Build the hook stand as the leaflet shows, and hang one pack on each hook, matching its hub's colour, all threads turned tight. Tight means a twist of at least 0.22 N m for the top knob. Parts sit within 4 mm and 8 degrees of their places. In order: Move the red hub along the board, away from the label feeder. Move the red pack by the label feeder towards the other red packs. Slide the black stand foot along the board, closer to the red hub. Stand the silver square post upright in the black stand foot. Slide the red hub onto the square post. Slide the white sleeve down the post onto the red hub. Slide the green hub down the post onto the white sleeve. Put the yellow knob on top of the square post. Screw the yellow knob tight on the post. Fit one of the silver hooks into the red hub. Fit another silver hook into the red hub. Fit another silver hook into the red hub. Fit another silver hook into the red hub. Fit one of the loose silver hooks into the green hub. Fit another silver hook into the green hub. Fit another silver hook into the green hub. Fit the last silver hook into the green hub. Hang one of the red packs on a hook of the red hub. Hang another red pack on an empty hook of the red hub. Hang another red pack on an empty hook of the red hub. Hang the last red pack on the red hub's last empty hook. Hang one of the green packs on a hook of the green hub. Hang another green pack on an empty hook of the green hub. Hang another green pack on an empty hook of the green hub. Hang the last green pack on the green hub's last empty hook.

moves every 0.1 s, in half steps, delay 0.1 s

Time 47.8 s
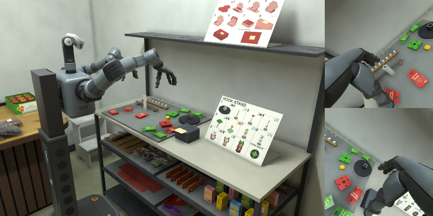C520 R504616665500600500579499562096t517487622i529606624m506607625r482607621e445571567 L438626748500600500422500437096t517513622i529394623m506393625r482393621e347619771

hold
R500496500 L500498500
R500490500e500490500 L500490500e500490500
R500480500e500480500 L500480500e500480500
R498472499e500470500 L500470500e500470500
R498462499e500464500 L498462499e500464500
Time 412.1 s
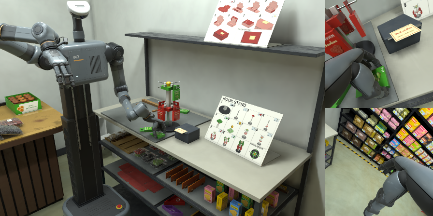C520 R399573523500600500565499424096t517487622i529606623m506607625r482607621e298528578 L495692646515597482434496425032t516487624i527420625m506456572r487459564e426639713

L479442494508508476500i499511499m500500497
L460430490511516456500m500500497r500500497e498490533
L445424494510522443500e501484553
L436422502509528437500m500500497r500500497e502478564
L439432515510536440500e512470574
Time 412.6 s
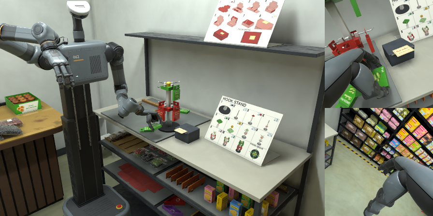C520 R398573523500600500565499424096t517487622i529606623m506607625r482607621e298527578 L487674644545588485428526435032t516486624i527420625m506456568r487459560e425636723

L447442525513542442500e528460580
L459454535518544446500m500500497r500499498e542450581
L469464542523546450500e553440579
L478472546527548453500
L485478551533548455500m500499499r500498499
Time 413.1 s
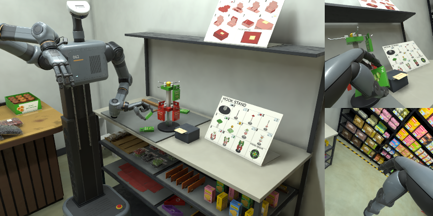C520 R398573523500600500565499424096t517487622i529606623m506607625r482607621e298528578 L476659652574561472433569472032t516486624i527420625m506456564r487459557e436622745

L491482556537546457500
L499486559537544457500
L503488562539542457500
L507490565541540458500
L510490567544538458500
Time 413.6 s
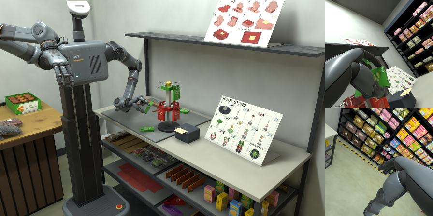C520 R399573524501600500565499424096t517487622i529606623m506607625r482607621e298528578 L475654667580542457465591524032t516486624i527420625m506455564r486457556e453596757

L511490568544536458500
L515490571544536458500
L518488573545534456500
L520486577543532455500
L519480579542532454500
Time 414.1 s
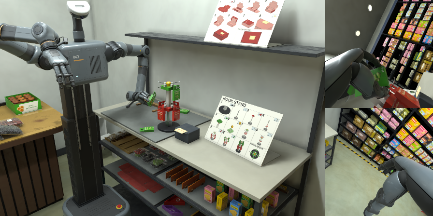C520 R399573523501600500565499424096t517487622i529606623m506607625r482607621e298528578 L478650686578531445515575564032t516486624i527420625m506455564r486457556e466571755

L521472583543532452500
L524464582540532453500
L523448577536530455500
L523438562531528458500
L525448531525524469500
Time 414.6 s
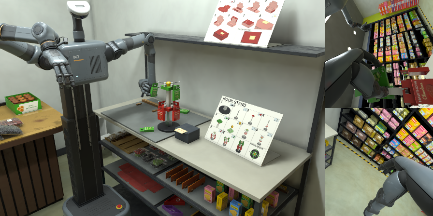C520 R399573524500600499565499424096t517487622i529606623m506607625r482607621e298528578 L484640707570522432561531573032t516486624i527420625m506455564r486457556e475548742

L524466505520518483500
L514484495510508493500
L504496498504502498500
L500500500500500500500
hold
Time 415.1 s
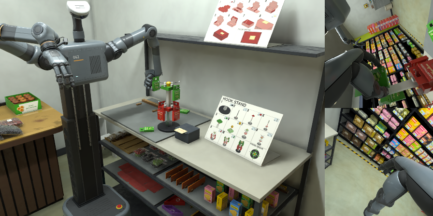C520 R399573523500600500565499424096t517487622i529606623m506607625r482607621e298528578 L487633709565523428571514569032t516486624i527420625m506455564r486457556e477541735

hold
L500500500
L500500500
hold
L499500502
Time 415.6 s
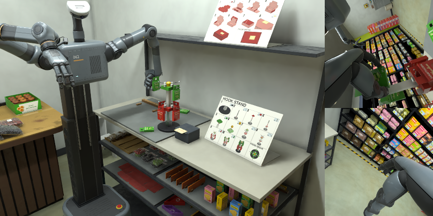C520 R399573523500600500565499424096t517487622i529606623m506607625r482607621e298528578 L487633709565522428571515569032t516486624i527420625m506455564r486457556e477541736

hold
hold
hold
L510506490494498498500
L521514478490498497500
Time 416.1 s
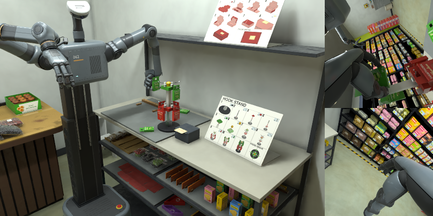C520 R399573523500600500565499424096t517487622i529606623m506607625r482607621e298528578 L487633709565522428571515569032t516486624i527420625m506455564r486457556e477542737

L526516472490498497500t503489499
L526516472494498498500
L526512472
L525508469498500499500
L521508476
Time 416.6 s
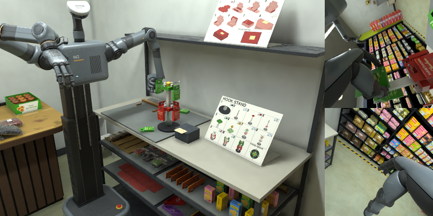C520 R399573524500600499565499424096t517487622i529606623m506607625r482607621e298528578 L495637702567516427570518569032t517486624i527420625m506455564r486457556e476546740

L513510482
L506508492
hold
hold
hold
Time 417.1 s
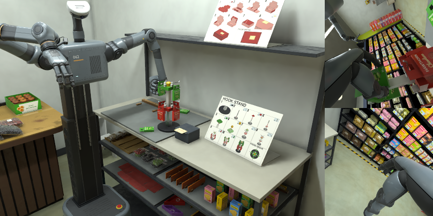C520 R399573524500600500565499424096t517487622i529606623m506607625r482607621e298528578 L497639698567515427571518568032t517486624i527420625m506455564r486457556e476548741

hold
L500502500t500492499i499508499
Lt500497500i500503500
L500504500t500501500i500499500
L500504500t501501500i500499500
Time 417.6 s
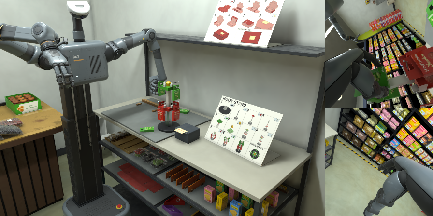C520 R398573523500600500565499424096t517487622i529606623m506607625r482607621e298528578 L497639698567515427571518568033t516487624i527420625m506455564r486457556e476548742

Lt501502500i500498500
L499502502t501502500i500498500
L488500513t501506500i501494500m500500502r500501502
L475498527t500511500i501490500m500501506r500502506
L469498535i501492500m500500506r500503506
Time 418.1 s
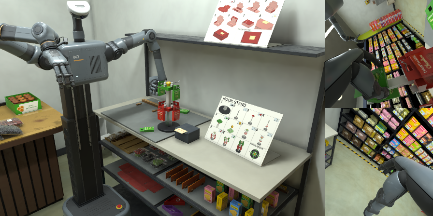C520 R399573523500600500565499424096t517487622i529606623m506607625r482607621e298528578 L495640700567515427571518568040t517492624i527414625m506455564r486457557e476548742

L465498537502496501500m500500506r500502507
L463500543504482505500t500502500m500500506r500501505
L463500547506464509500r500500504
L467504555510446513500
L475508561511436516500
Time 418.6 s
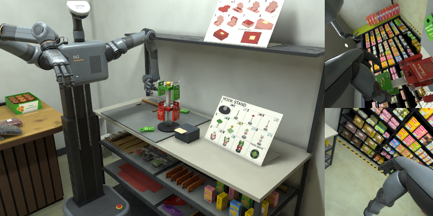C520 R399573523500600500565499424096t517487622i529606623m506607625r482607621e298528578 L487640712578521442555519581051t517500624i528408625m506456574r487460566e475548743

L485514564508432519500m500500501
L493518562506430519500
L503520562504430521500
L513520560502430521500
L521522556498430519500
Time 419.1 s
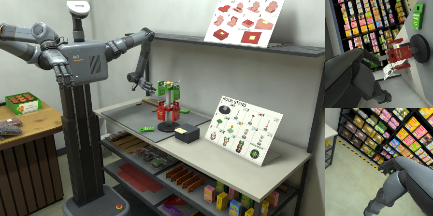C520 R398573524500600499565499424096t517487622i529606623m506607625r482607621e298528578 L485645731592540501492517598051t517500624i528408625m506456575r487460566e473548745

L526524552496432519500
L533526547493432520500
L541526543490430520500
L551528538488430519500
L557528535486430515500
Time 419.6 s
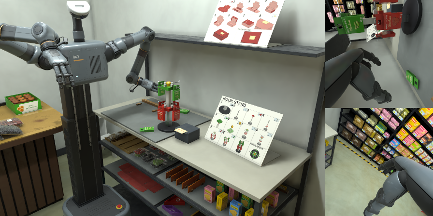C520 R398573524501600499565499424096t517487622i529606623m506607625r482607621e298528578 L493652747565557551431515571051t517500624i528408625m506456575r487460566e475544740

L562530531485430514500
L565530526482432511500
L570530523481432508500
L576532519481430506500
L579534514478430503500
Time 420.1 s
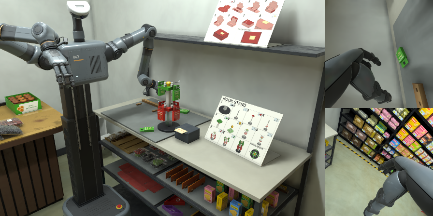C520 R398573523501600500565499424096t517487622i529606623m506607625r482607621e298528578 L508661757517571569402512513051t517500624i528408625m506456575r487460566e476541737

L583536509477432500500
L586536504478432496500
L587536500479432494500
L586538499479432492500
L582540496480432490500
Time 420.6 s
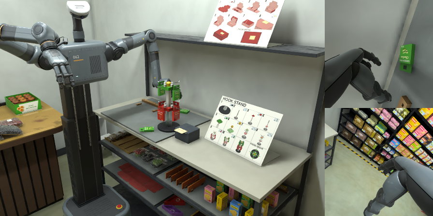C520 R399573523501600500565499424096t517487622i529606623m506607625r482607621e298528578 L527672759478583551415509448051t517500624i528408625m506456575r487460566e476558745

L576544492482432487500
L566544489485434486500
L546538489490444487500
L526530492494460488500
L511516496496478492500
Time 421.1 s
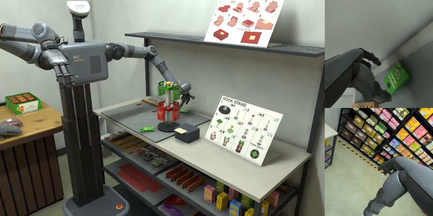C520 R399573523500600500565499424096t517487622i529606623m506607625r482607621e298528578 L542683757466592521459505409051t517500624i528408625m506456575r487460566e478585741

hold
hold
hold
hold
hold
